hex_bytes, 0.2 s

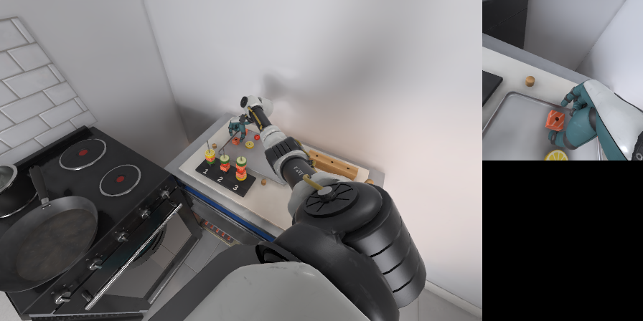R -26 628 671, -14 98 -16, -75 0 67, 33, tips 15 13 125, 15 79 125, 7 44 74, -10 40 66, -21 39 59. Base. Head -43 50. Camera 688, 0 77 63, 100 0 0

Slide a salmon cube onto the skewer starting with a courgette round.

7EF7FC887800800800B6E8008298008007D8800800800800800800800800800800800800800800800
